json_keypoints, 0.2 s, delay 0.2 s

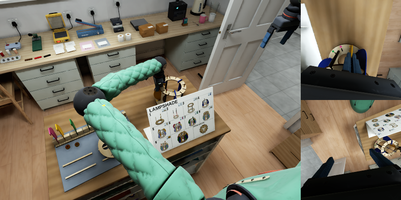R 630 -393 536, 0 0 -100, 0 100 0, 110. L 858 90 133, 0 0 -100, 99 -16 0, 3. Base. Camera 107 410 970, 61 -22 -76, -31 -95 3
{"right": {"points": [630.2, -393.3, 655.6, 629.9, -458.2, 535.6, 629.9, -328.2, 535.7]}, "left": {"points": [858.5, 90.6, 252.9, 869.5, 88.7, 132.9, 846.7, 92.3, 133.0]}, "base": [0.0, 0.0, 0.000]}

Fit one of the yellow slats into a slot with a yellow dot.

{"right": {"points": [630.0, -393.1, 655.8, 629.7, -458.1, 535.7, 629.7, -328.1, 535.8]}, "left": {"points": [858.7, 89.2, 246.1, 868.1, 87.5, 126.1, 848.4, 90.6, 126.1]}}
